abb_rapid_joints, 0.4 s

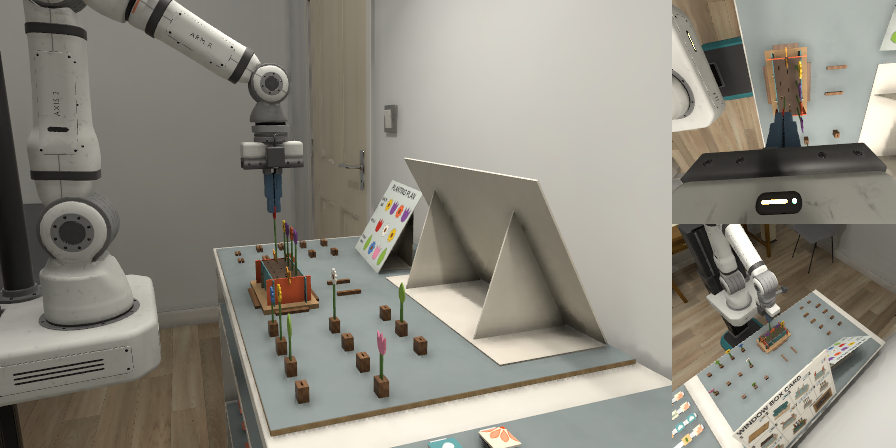R joints 7 -5 126 -1 58 -92, 397 -44 196, 0 -1 -100, 100 -8 0, 1. Torso joints 451. Camera 161 -956 359, 36 91 -21, 93 -37 -1
MoveAbsJ [7.1,-4.6,126.4,-0.6,58.2,-92.4], vmax, fine, tool0;
g_MoveTo 1.1;
Set_torso [450.5];

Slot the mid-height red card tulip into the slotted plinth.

MoveAbsJ [-0.8,-1.9,125.5,-0.1,56.3,-84.8], vmax, fine, tool0;
g_MoveTo 0.0;
